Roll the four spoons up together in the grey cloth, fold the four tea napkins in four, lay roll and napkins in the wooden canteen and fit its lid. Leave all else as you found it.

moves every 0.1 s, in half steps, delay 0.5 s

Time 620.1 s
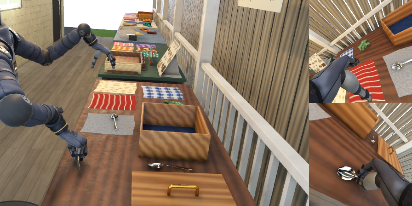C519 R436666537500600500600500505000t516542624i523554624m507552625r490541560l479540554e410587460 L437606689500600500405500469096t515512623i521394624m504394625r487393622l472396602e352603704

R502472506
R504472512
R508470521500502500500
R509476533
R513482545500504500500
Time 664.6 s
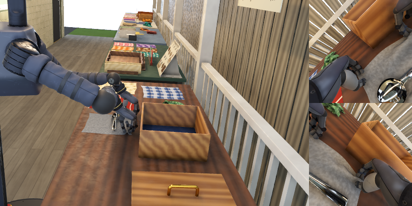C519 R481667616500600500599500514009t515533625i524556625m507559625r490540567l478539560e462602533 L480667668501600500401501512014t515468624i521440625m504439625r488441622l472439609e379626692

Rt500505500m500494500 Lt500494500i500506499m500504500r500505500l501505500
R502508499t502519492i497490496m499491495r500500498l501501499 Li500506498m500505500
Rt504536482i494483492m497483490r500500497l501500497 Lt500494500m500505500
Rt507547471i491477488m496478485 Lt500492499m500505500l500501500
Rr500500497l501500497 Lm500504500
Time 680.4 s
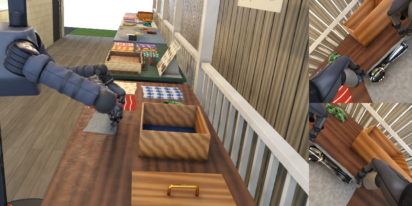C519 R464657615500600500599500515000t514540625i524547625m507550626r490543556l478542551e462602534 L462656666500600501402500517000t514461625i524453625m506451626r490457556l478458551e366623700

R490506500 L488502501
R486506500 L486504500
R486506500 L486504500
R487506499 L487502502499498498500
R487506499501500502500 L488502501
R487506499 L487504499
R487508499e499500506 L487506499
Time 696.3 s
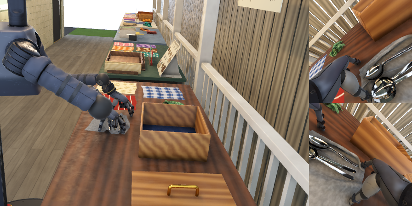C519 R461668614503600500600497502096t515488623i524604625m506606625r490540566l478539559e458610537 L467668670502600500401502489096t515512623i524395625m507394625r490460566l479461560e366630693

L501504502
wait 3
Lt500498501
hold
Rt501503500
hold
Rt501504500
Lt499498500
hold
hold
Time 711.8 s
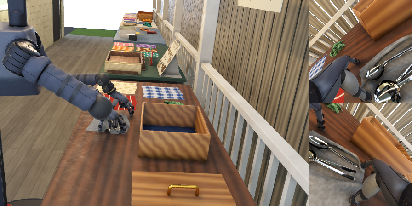C519 R461668614503600500600497502096t515491622i524604625m506606625r490540566l478539559e458610537 L467668670502600500401502489096t516509623i524395625m507394625r490460566l479461560e366630693

hold
hold
Rt501501501
hold
hold
hold
hold
hold
R502506499
Rt500501500
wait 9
Rt500502500
hold
hold
hold
hold
hold
hold
hold
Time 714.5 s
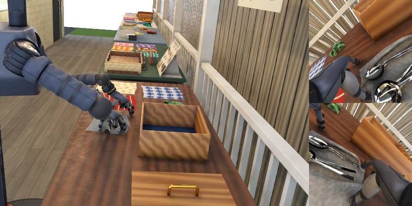C519 R461668614503600500600497502096t516490622i524604625m506607625r490540566l478539559e458610537 L467668670502600500401502489096t516509623i524395625m507394625r490460566l479461560e366630693

Rm500499499
hold
hold
Rm500501500
Rm500501501
hold
hold
hold
hold
hold
hold
hold
Rm500499500
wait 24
R502490499t499505502i500498500m500498500 L501490502t499495502i500502500m500502500
R502476499500500500500t499518503i500490500m500490500 L501476502500500500500t499482503i500511501m500511501
R500464500t500518502i500489500m500488500 L501464502t500483501i500512500m500513500
R498460501500500503500t500513500m500488500 L500458503501500502500t500488500m500512500
R498460504t500507499i500491499m500488500 L499456506t500494499i500508499m500511500
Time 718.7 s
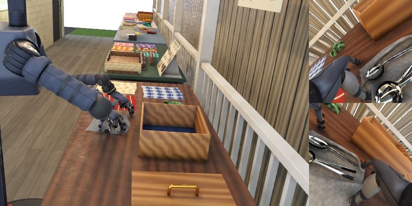C519 R461668614503600500600497502096t515490622i524604625m506606625r490540566l478539559e458610537 L467668670502600500401502489096t516509623i524395625m507394625r490460566l479461560e366630693

R499464508498498501500t500507499i500488500m500488500 L497458510t500490500i500512500m500512500
R497470517500496500500t500509500i500487500m500488500e508482519 L495462513498502501500t500489500i500513500m500512500
R496478525501496502500t500510500i500487500m500488500 L492468520t500490500i500512500m500512500
R495486531500496500500t500509500i500489500m500488500 L491472526500504500500t500491500i500512500m500512500
R493492535500494500500i500496499m500496499 L489476530t500492500i500511500m500512500
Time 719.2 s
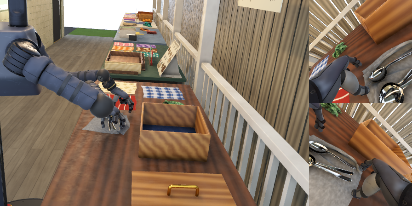C519 R461661614502600500600498502070t515508625i524592625m506595625r490540566l478539559e459607537 L468661670502600500401502489070t515492625i523408625m506406625r490460566l479461560e368628694

R491496536500494500500t502523494i499488498m500489497r500500498l501501498 L488478531500502500500t500496499i500502500m500502499r500500499
R494498536500494500500t500499500i500500501m500499500r500500501l501500500 L487480529500504500500t502481495i499509498m500509497r500500497l500499498
R494498536500494500500t501512497i499492499m500491498r500500499l500500499 L488480531t500498500i500501500m500502500r499500500l500499500
R494498536500494500500t499489503i501503501m500502502r500500501l500500501 L488480531500502500500t501485496i499510498m499510498r500500499l500500499
R496498535500494500500l500500501e497492530 L489480530500504500500t499507502i501499501m500500502r500500502l500501501
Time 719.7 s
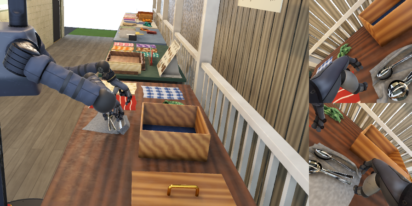C519 R460654620501600500600499505040t515520624i524575625m506576625r490540566l478539559e461604542 L466651675501600500400501491041t515480625i523425625m506424625r490460566l479461560e368624699

R494500533500494500500t499491502r500500501e497492527 L489482530m500499501r500500501
R494502529500494500500e495496523 L490484527500502503500l500500501
R495504523500494500500 L487484524
R496506522 L489484523500502500500
R497508520502498499500 L490488520t500501500
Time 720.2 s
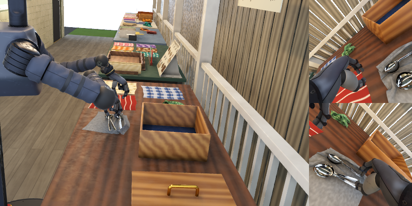C519 R458653630501600500599499511021t516531622i523567624m506567624r490540565l479539559e459604551 L463645684501600500400501493019t516468623i523434625m506433624r490460565l479460559e364619704

R497508517500496500500 L490488520
R498508514 L490488517
R497510512 L490488514
R497510512502498499500 L489490515
R498510511 L489490515
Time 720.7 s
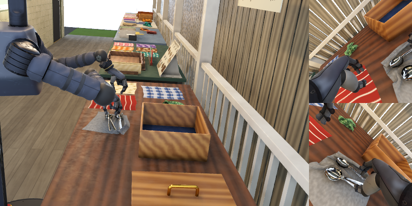C519 R457654638501600500599500516033t515523624i524570625m506571625r490540566l479539560e458603557 L460640691500600500400500496025t515473624i524433625m506433625r490460566l478461560e360615708

R499508508500498500500 L492492513
R499504506 L496494508
hold
hold
hold
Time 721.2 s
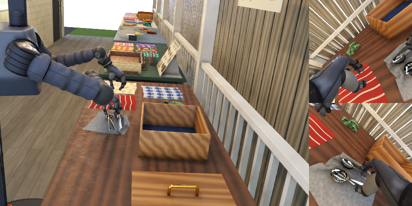C519 R456656642501600500598499518033t515523624i524570625m506571625r490540566l479539560e456604560 L457637696501600500400501496025t515473624i524433625m506433625r490460566l478461560e357612710

R497508500500498500500
R497518500500496500500
R498522501502496499500
R498520501502496499500
R496520501500494500500
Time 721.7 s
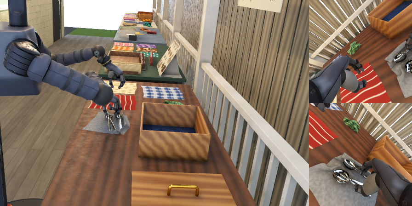C519 R456657643501600500598499519033t515523624i524570625m506571625r490540566l479539560e456604561 L456636698500600500400500496025t515473624i524433625m506433625r490460566l478461560e356610711

R496520501500494500500
R498518501502496499500e500502497
R498516501502496499500e502500499
R498510501
hold
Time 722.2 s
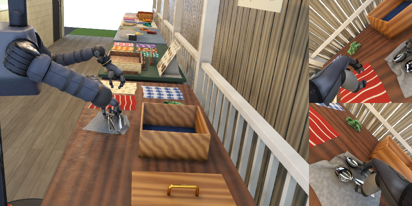C519 R455662644501600500597499523033t515523624i524570625m506571625r490540566l479539560e455606561 L456636698500600500400500496025t515473624i524433625m506433625r490460566l478461560e356610711

hold
hold
Rt500506500i500495500m500495500
hold
Ri500495500m500495500
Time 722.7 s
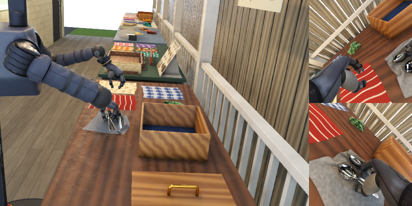C519 R455666644502600501596498526033t515523624i524570625m506571625r490540566l479539560e455607560 L456636698500600500400500496025t515473624i524433625m506433625r490460566l478461560e356611711

Rt500505500i500495500m500495500
Rt500504500i500495500m500495500
Rt500504500i500495500m500495500
Rt500504500i500495500m500494500
Rt500504500i500495500m500494500
Rt500504500
Rt500502499m500498499
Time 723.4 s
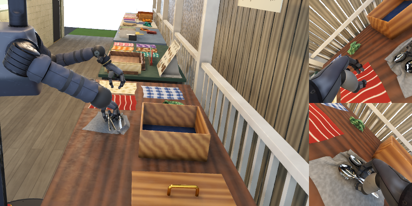C519 R455666644502600501596498526021t515529624i524565625m506565626r490540566l479539560e455607560 L456636698500600500400500496025t515473624i524433625m506433625r490460566l478461560e356610711

Rt500505498i499498499m500497498r500500499l500500499
Rt501509497i499496498m500496497r500500497l500500497
Rt501510497i499495498m500495498l501500497
Rr500500497
Rr500500497l501501497
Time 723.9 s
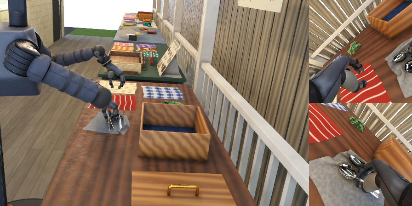C519 R455666644502600501596498526009t515534625i524558626m506558626r490540566l479539560e455607560 L456636698500600500400500496025t515473624i524433625m506433625r490460566l478461560e356610711

Rt500505499i499496499
Rm500498499r500500497
Rr500501497l500500498
R500496500t501505498l500500498
R502490499r500501497l500500498
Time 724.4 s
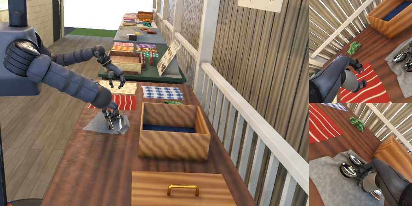C519 R455666644502600501596498526000t516540623i524554624m506554624r490540563l479539557e455607560 L456636698500600500400500496025t515473624i524433625m506433625r490460566l478461560e356611711

R502484499t500503499m500498500l500501498
R500482500m500499500r500501498
R500482500t500499500i500499500m500500501
R500484500t500501500
R500484500498502501500t500501500r500501501l500500501
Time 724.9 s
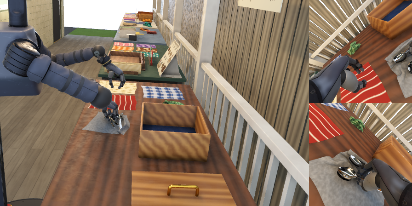C519 R455666644502600501596498526000t515542622i523553624m506552623r490541559l479540554e455607560 L456636698500600500400500496025t515473624i524433625m506433625r490460566l478461560e356611711

R500484500t500501500
R500486500t500500501r500500502
R500486500t500499500i500499500l501499502
R502488499t500499500r500499502l501499502
Rt500499500r500499503l501499503
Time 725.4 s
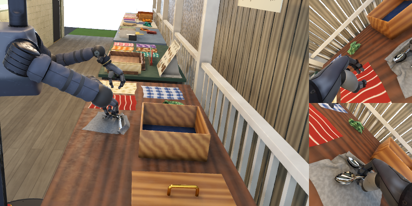C519 R455662644502600501596498527000t515542622i523553625m506552624r490542557l478541551e456606560 L456636698500600500400500496025t515473624i524433625m506433625r490460566l478461560e356611711

R499498498m500501500r500499503
Ri500500501r500499503l500500502
Rt500499500i500500501l500500502
R500496500t500503499i499498499m500498500
R500488500500502500500t501508498i499495498m499496499r499501499l500500499
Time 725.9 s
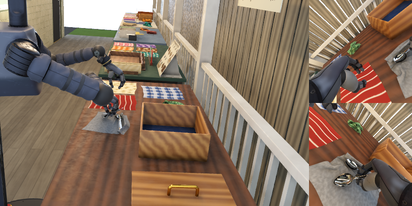C519 R455658644501600500597499526000t515541623i524553625m506552624r490542559l479540554e456604561 L456636698500600500400500496025t515473624i524433625m506433625r490460566l478461560e356611711

R500482500t501510497i499495497m499495498r500500497l500500498
R500482500500502500500
R502482499500504500500i499495498r500500497l501501498
R503482500r500501497l501501498e505486504
R503482500500504503500l501501498
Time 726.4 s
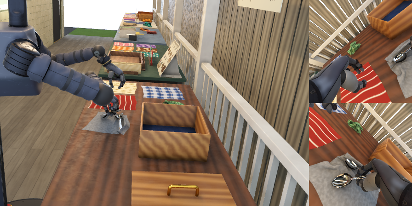C519 R455658644501600500597499526000t515539624i524554626m506553624r491540563l479540557e456604561 L456636698500600500400500496025t515473624i524433625m506433625r490460566l478461560e356611711

R502482499i499496499r500501498l500500498
R503482500500506500500r499501498l500500498
R506482501500508500500l500501498
R508486501500510500500r499501499l500501499
R513490501500512500500t501508498r500501499
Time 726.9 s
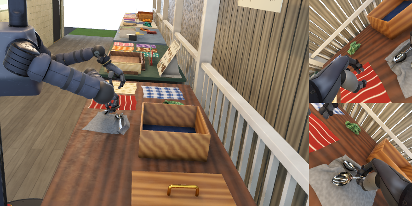C519 R455653644501600500597499523000t515542623i524552625m506551624r490541559l479541554e457602561 L456636698500600500400500496025t515473624i524433625m506433625r490460566l478461560e356610711

R516494501500514500500
R518498502500514500500t501508497
R518500502500514500500i499495498m500497499
R516500501500516500500t501508497
R516500501500516500500e498492511
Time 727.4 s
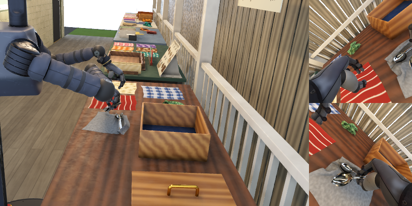C519 R457649644500600500598500518000t515542623i524552625m506551624r490542556l478541551e457600563 L456636698500600500400500496025t515473624i524433625m506433625r490460566l478461560e356610711

R517500503500514500500e499488513
R518500502502514499500m500496498e501486512
R518500502502514499500e501486512
R517500503500514500500e499488513
R516500501500514500500
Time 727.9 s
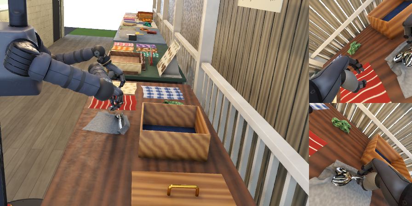C519 R462648645500600500600500502000t515543623i524552625m506551624r490543556l478542551e456601565 L456636698500600500400500496025t515473624i524433625m506433625r490460566l478461560e356610711

R517500500500514500500
R517500503500514500500
R511500502500512500500
R504500499
hold
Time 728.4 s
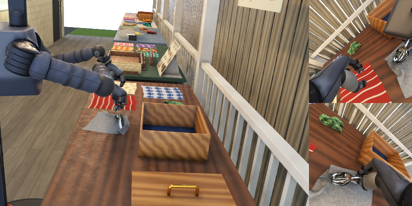C519 R466648645500600500599500488000t515543623i524552625m506550624r490543556l478542551e456597569 L456636698500600500400500496025t515473624i524433625m506433625r490460566l478461560e356610711

hold
R500504500
R500508500
R500510500
R500510500
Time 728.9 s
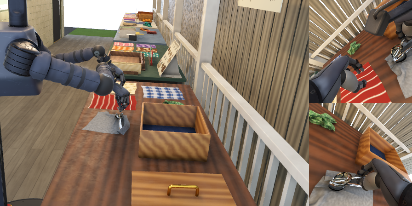C519 R470648646500600500597500478000t515543623i524552625m506550624r490543556l478542551e455597571 L456636698500600500400500496025t515473624i524433625m506433625r490460566l478461560e356610711

R500510500
R500510500
R501510502
R501510502
R500508500
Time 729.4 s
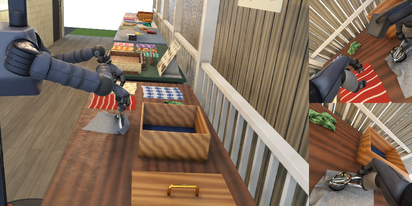C519 R470650646500600500598500478000t515543623i524552625m506550624r490543556l478542551e454598571 L456636698500600500400500496025t515473624i524433625m506433625r490460566l478461560e356610711

R499508498
R499510498500498500500
R498510497
R498510497500496500500
R499510498
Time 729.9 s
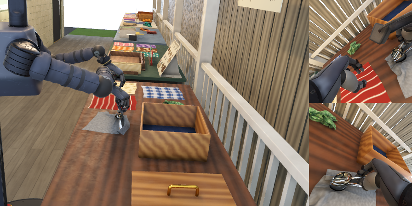C519 R470653646500600500598500478000t515543623i524552625m506550624r490543556l478542551e454599571 L456636698500600500400500496025t515473624i524433625m506433625r490460566l478461560e356610711

R499510498502496499500i499496499
R498510497i499497499
R498510497500498500500i499496498
R498510497500496500500
R499510498500496500500
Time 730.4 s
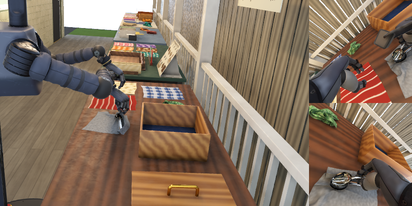C519 R470656646500600500598500480000t515543623i524552625m506550624r490543556l478542551e453601571 L456636698500600500400500496025t515473624i524433625m506433625r490460566l478461560e356610711

R499510498
R498510497500498500500
R498510497500496500500
R497508500500496500500
R499508498e502496499
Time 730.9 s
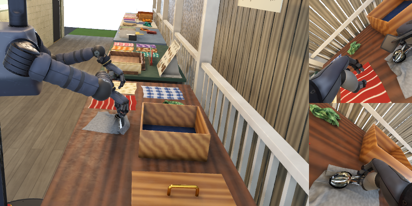C519 R470659645501600500599499483000t515543623i524551624m506551624r490543556l478542551e453602569 L456636698500600500400500496025t515473624i524433625m506433625r490460566l478461560e356610711

R499506498500498500500
hold
hold
hold
R497498500
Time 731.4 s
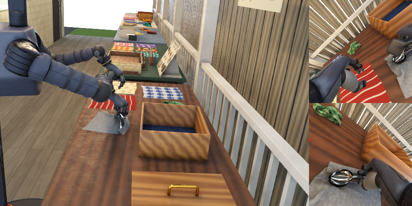C519 R469662644500600500599500486000t515543623i524551624m506551624r490543556l478542551e453604568 L456636698500600500400500496025t515473624i524433625m506433625r490460566l478461560e356610711

R494500499
R494500499500502500500
R496500501
R497500500
hold
hold
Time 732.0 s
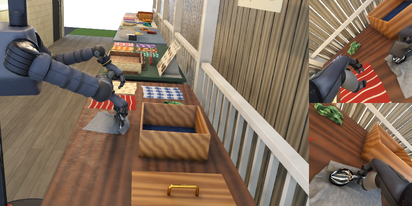C519 R468663644500600500599500487000t515543623i524551624m506551624r490543556l478542551e453603568 L456636698500600500400500496025t515473624i524433625m506433625r490460566l478461560e356610711

hold
Rt501505498i499498499m500499499r500500501
Rt500494500i501508501m500508501r500498503l501498502
Rt500482501i501516501m500516501r500498505l500499504
Rt500478501i500520501m500516500r500498508l501498505
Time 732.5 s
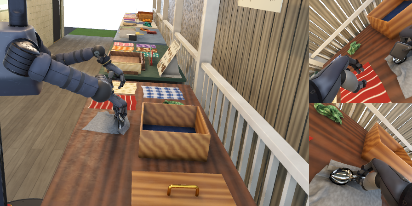C519 R468663644500600500599500486000t515543623i524551624m506551624r490543556l478542551e453603568 L456636698500600500400500496025t515473624i524433625m506433625r490460566l478461560e356610711

Rt500482501i499516500m500517500r500499507l500499504
Rm500510500l500500502
Rm500505501l500500502
Rr500500501
Rl500500502
hold
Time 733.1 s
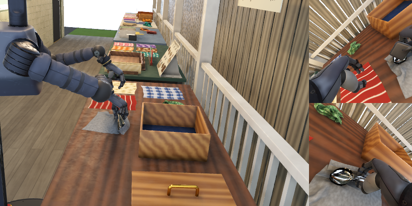C519 R468663644500600500599500486020t515530624i525564625m506564625r490541561l478540555e453603568 L456636698500600500400500496025t515473624i524433625m506433625r490460566l478461560e356610711

hold
hold
R498500501498492501500t500504500i500496500m500495499l501499501
R498502501498486501500
R500502500501484502500t500504500
R497502500501484502500i500500501m500499500
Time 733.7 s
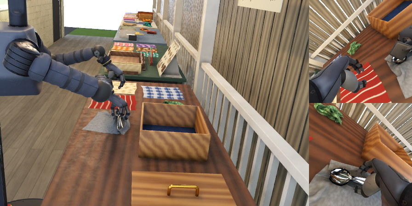C519 R468663644500600500599500486038t515520624i524573625m506573626r490540566l478540559e453603568 L456636698500600500400500496025t515473624i524433625m506433625r490460566l478461560e356610711

R497502500500484500500t500506499i500498500m500498500r500501498l500501498
R498502501500484500500t500501500i500499500m500500501r500501500l500501500
R500504500500484500500t500504499i500497499m500498499r500500499l500500499
R498508501500484500500t500498501i500499500m500501500r500500501l500499501
R498512501500488500500i500500501
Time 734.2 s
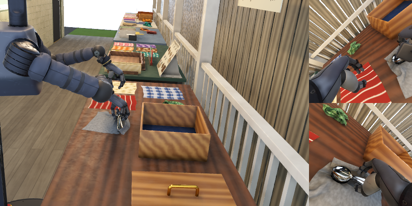C519 R467663644499600500600501496030t515524624i523569625m506569625r490540566l479539560e454603566 L456636698500600500400500496025t515473624i524433625m506433625r490460566l478461560e356610711

R500514500500492500500i500501501r500500501l500500501
hold
R500502497500498500500
hold
R500500500
